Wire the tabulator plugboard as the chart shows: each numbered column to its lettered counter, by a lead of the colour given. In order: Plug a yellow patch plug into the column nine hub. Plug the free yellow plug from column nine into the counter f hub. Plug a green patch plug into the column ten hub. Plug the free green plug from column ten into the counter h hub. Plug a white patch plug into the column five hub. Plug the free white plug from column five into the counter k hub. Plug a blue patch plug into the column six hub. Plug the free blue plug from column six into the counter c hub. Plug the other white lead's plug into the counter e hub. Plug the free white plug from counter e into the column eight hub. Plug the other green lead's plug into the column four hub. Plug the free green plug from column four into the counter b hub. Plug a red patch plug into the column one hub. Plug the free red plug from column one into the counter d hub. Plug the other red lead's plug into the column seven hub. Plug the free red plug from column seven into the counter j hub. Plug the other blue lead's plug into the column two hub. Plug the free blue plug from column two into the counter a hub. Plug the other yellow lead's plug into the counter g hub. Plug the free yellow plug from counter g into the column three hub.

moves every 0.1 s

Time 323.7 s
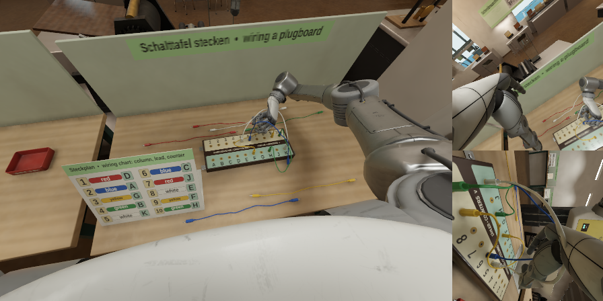C559 R531652372422561483518495402012t516531622i518571624m507547580r489544572e586581334 L502531359500600500518500402074t509510633i516388634m506453580r489456571e423490310 E490559

R499479498e494484500 L499481498e501483502
R499479498e494483500 L499480498e501483502
R500479498e494483501 L499480498e501483502
R500481499t500498500e492485500 L499484498e500485503
R500485500r500501500e491490500 L499491497e500490504
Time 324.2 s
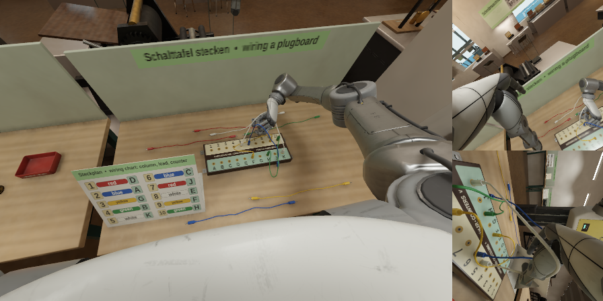C559 R531654371422560482518494402009t517533622i518571624m507547580r489543571e585582333 L502531359500600500518500402074t509510633i516388634m506453580r489456571e423490310 E490559

R501490500t499496500 L499497497
hold
Rt499495500
hold
Rt499495500
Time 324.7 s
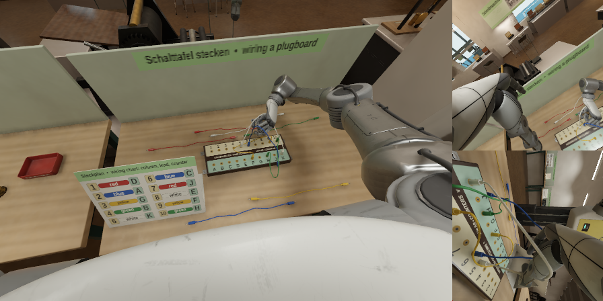C559 R531655370422560482518494402011t517532622i518571624m507547580r489544571e584583333 L502533359500600500518500402074t509510633i516388634m506453580r489456571e423491310 E490559

hold
hold
hold
hold
hold
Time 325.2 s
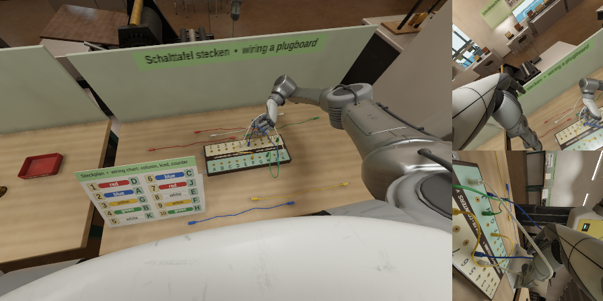C559 R531655370422560482518494402012t516531622i518571624m507547580r489544571e584583333 L502533359500600500518500402074t509510633i516388634m506453580r489456571e423491310 E490559

hold
hold
hold
Rr501500500
Rt499496501
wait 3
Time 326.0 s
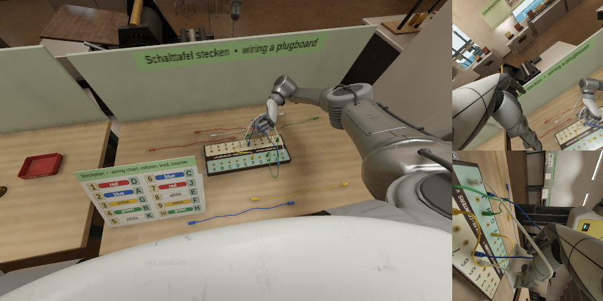C559 R531655370422560482518494402012t516530623i518571624m507547580r490544571e584583333 L502533359500600500518500402074t509510633i516388634m506453580r489456571e423491310 E490559

Rr499500500
hold
hold
hold
Rt500497500
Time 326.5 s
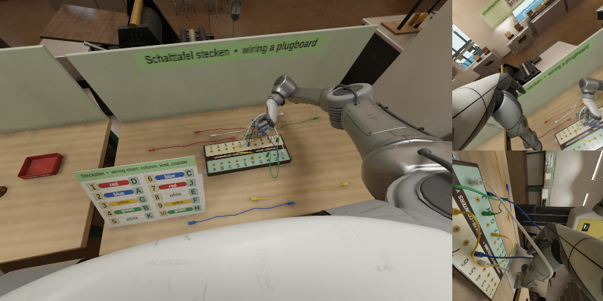C559 R531655370422560482518494402012t516530623i518571624m507547580r489543571e584583333 L502533359500600500518500402074t509510633i516388634m506453580r489456571e423491310 E490559

hold
hold
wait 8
Rr501500501
Rt500497500
hold
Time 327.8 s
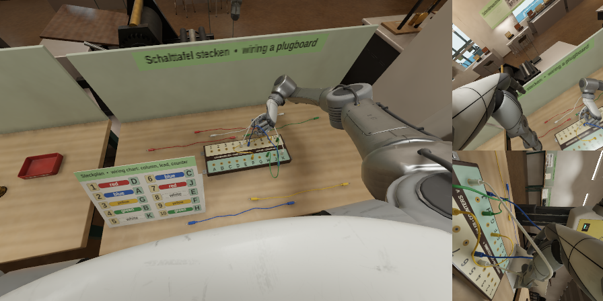C559 R531655370422560482518494402012t516531622i518571624m507547580r490543572e584583333 L502533359500600500518500402074t509510633i516388634m506453580r489456571e423491310 E490559

hold
hold
hold
Rr499500499
hold
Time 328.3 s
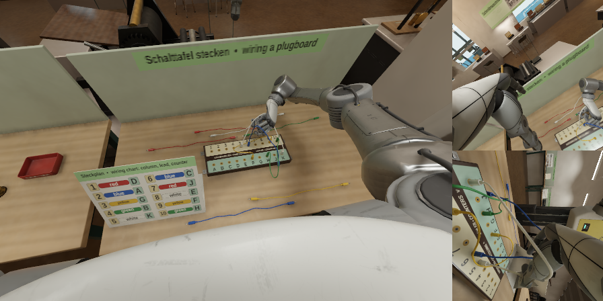C559 R531655370422560482518494402012t516531622i518571624m507547580r489543571e584583333 L502533359500600500518500402074t509510633i516388634m506453580r489456571e423491310 E490559

hold
Rt499496500
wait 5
Rr501501501
hold
hold
hold
hold
Rr499500500
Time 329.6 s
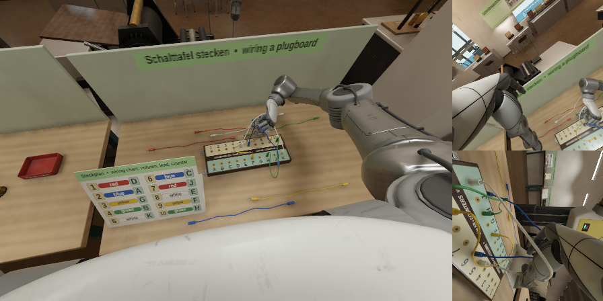C559 R531655370422560482518494402012t516531622i518571624m507547580r490544572e584583333 L502533359500600500518500402074t509510633i516388634m506453580r489456571e423491310 E490559

Rt499496501r499499500
hold
hold
Rr500500499
hold
Rt500497500
Rr501500500
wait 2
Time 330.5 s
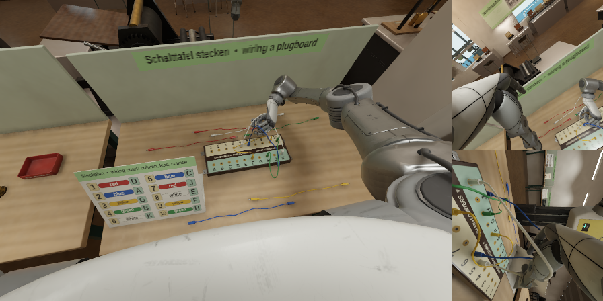C559 R531655370422560482518494402012t516530622i518571624m507547580r490543571e584583333 L502533359500600500518500402074t509510633i516388634m506453580r489456571e423491310 E490559

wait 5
Rr499501501
hold
hold
hold
Rt500497500
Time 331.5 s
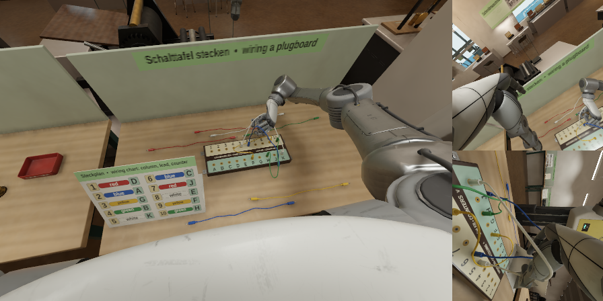C559 R531655370422560482518494402012t516530622i518571624m507547580r489544572e584583333 L502533359500600500518500402074t509510633i516388634m506453580r489456571e423491310 E490559

Rr500499500
hold
Rr501499499
hold
hold
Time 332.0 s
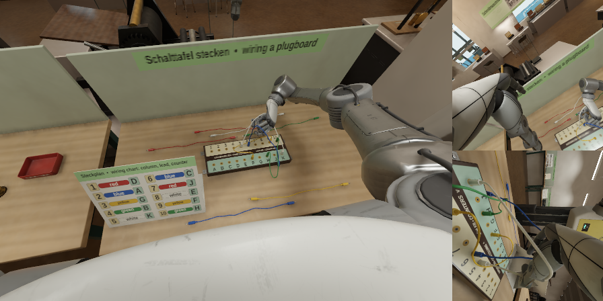C559 R531655370422560482518494402012t516531622i518571624m507547580r490543571e584583333 L502533359500600500518500402074t509510633i516388634m506453580r489456571e423491310 E490559

hold
Rr500501500
hold
hold
hold
hold
Rr500500501
Rt499497501
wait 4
Rr499500500
hold
hold
hold
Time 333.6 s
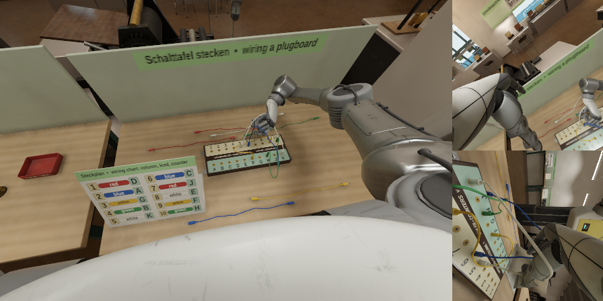C559 R531655370422560482518494402012t516531623i518571624m507547580r488543572e584583333 L502533359500600500518500402074t509510633i516388634m506453580r489456571e423491310 E490559

hold
Rr501500500
hold
Rt500496500r501500499
hold
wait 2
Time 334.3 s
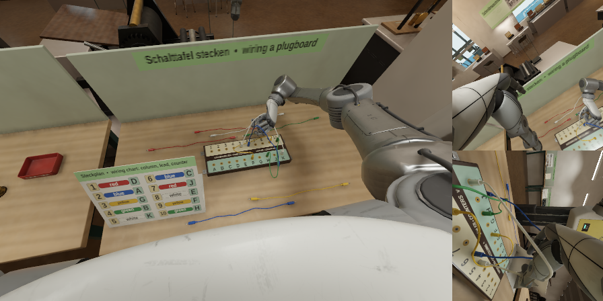C559 R531655370422560482518494402012t516531622i518571624m507547580r490543571e584583333 L502533359500600500518500402074t509510633i516388634m506453580r489456571e423491310 E490559

R501492501502506496500
R501491502503513491500r500500501
R502490505503518487500
R502490509501522485500t500497500
R501490513499525483500r499500500
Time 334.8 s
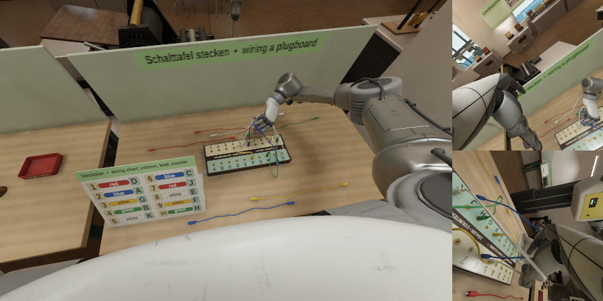C559 R531655374434575503488494401012t516531622i518571624m507547580r490543572e595577331 L502533359500600500518500402074t509510633i516388634m506453580r489456571e423491311 E490559

R501490517498526482500
R503490518496526482500
R506489517495526482500t499495500
R510489512493527482500t499493500
R514491504491527483500
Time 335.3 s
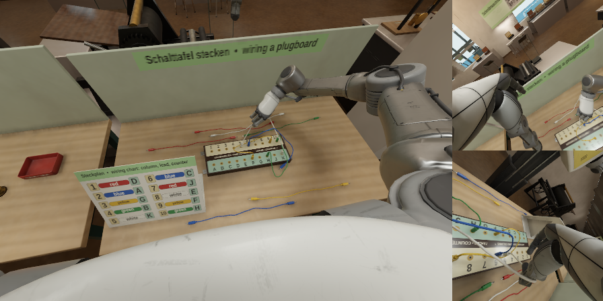C559 R535654382468593516442494419010t517533621i518571624m507547580r489543571e601568331 L502533359500600500518500402074t509510633i516388634m506453580r489456571e423491311 E490559

R521491498490526485500
R526492491488526486500t499492501
R531495484486527487500
R533498478485526488500t499496501e520482489
R535501473484526490500t500500501
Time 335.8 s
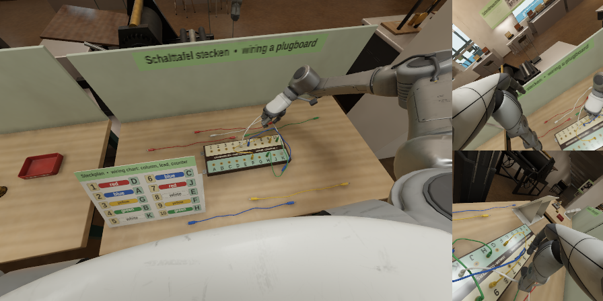C559 R552653374496600500410496456017t516525622i518571624m507547580r489543571e610559328 L502533359500600500518500402074t509510633i516388634m506453580r489456571e423491311 E490559

R535504471482526492500t501504500
R533509469481525494500t501505500
R531515467481525496500
R529522465481525497500
R526528464480525499500
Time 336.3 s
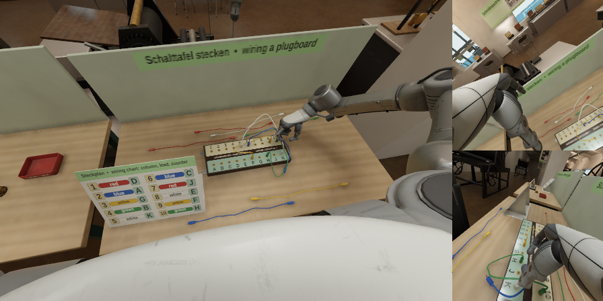C559 R569661356497594465400498504013t516530622i518571624m507547580r489543571e622558318 L502533359500600500518500402074t509510633i516388634m506453580r489456571e422491311 E490559

R522535462481525501500
R520541461482524503500
R516542463483522504500
R511540467486519505500
R505534474492512503500
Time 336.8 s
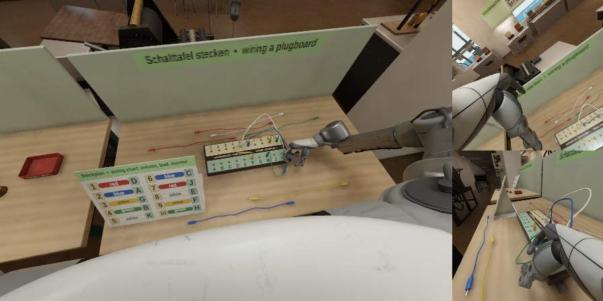C559 R577682337472578444410499543012t516530622i518571624m507547580r489543571e627575307 L502533359500600500518500402074t509510633i516388634m506453580r489456571e422491311 E490559

R501527481497505501500
R498515490
hold
hold
hold
hold
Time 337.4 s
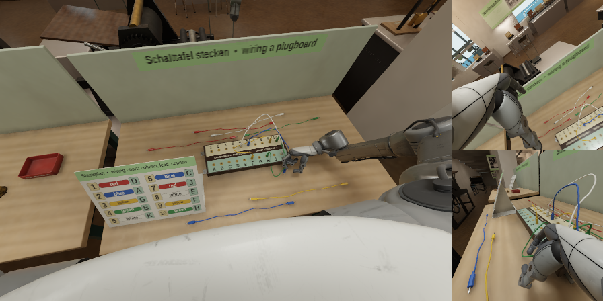C559 R577687333471577443411499545012t516530622i518571624m507547580r489543571e626581304 L502533359500600500518500402074t509510633i516388634m506453580r489456571e422491311 E490559

hold
hold
R499498500
hold
hold
hold
hold
hold
R499499499
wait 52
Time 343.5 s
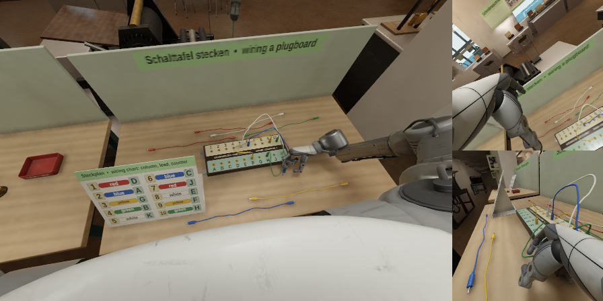C559 R577687334471577444411499545012t516530622i518571624m507547580r489543571e626581304 L502533359500600500518500402074t509510633i516388634m506453580r489456571e422491311 E490559

R498502501504500500500
R497504503509500499500
R496505503515499499500
R496505501519498499500
R497505500523498498500
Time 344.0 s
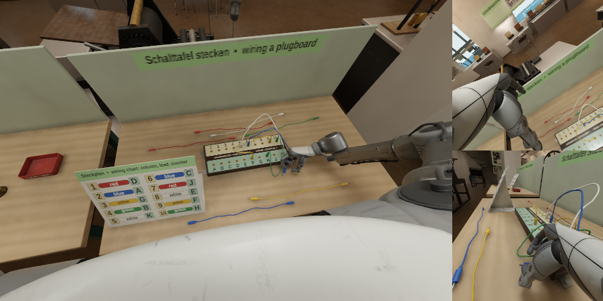C559 R575690336473587459410492542012t516530622i518571624m507547580r489543571e629581300 L502533359500600500518500402074t509510633i516388634m506453580r489456571e422491311 E490559

R497505500524498498500
R498506500521499499500
R497507500517499499500
R497507501511499499500
R498508501506500500500
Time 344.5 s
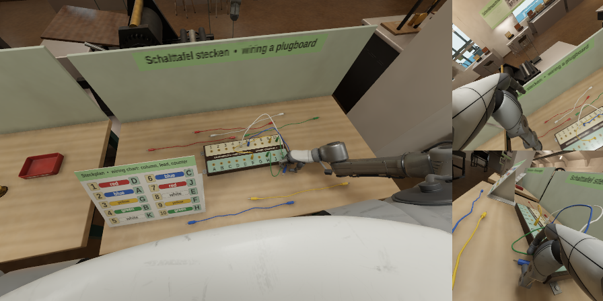C559 R574695339476597490408481535012t516530622i518571624m507547580r489543571e634585289 L502533359500600500518500402074t509510633i516388634m506453580r489456571e422491311 E490559

R498508501502500500500
R499508501
R499507501
R498505500t500502500i500498500
R499503499t501505500i501495500
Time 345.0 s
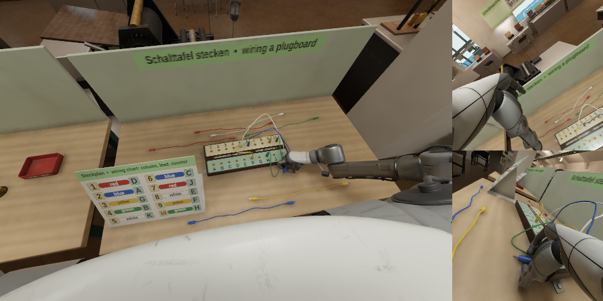C559 R574699340476597492408480535012t516531622i518571624m507546580r489543571e632589289 L502533359500600500518500402074t509510633i516388634m506453580r489456571e422491311 E490559

Rt501505500r501500501
Rt501505500i501495500
Rt501505500i500495500
Rt501505500i500495500r500500501
R500502499t501505500i500495500
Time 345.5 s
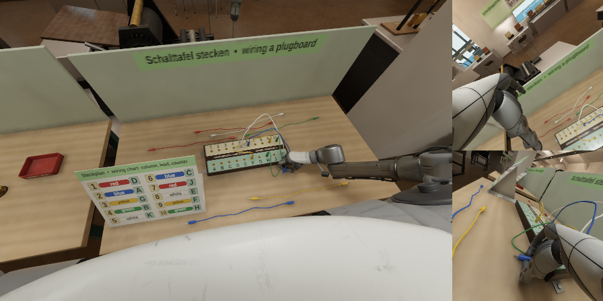C559 R574699340476597492408480534001t518538623i519564624m507546579r489543571e632589289 L502533359500600500518500402074t509510633i516388634m506453580r489456571e422492312 E490559

Rt501504499i501495498
Rt501510496i502489495m500501498r500500498
Rt502515494i503485492m500500496r500500497
Rt502516494i503484492r500500497
Rt501515494m500500497r500500497
